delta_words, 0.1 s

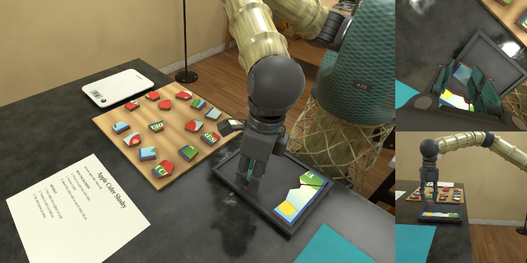R 121 436 334, -1 100 0, 45 1 89, 41. Camera 505, 0 68 73, 100 0 0

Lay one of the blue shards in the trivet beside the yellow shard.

R right 34 down 5 near 29 tipaway 0 close 4
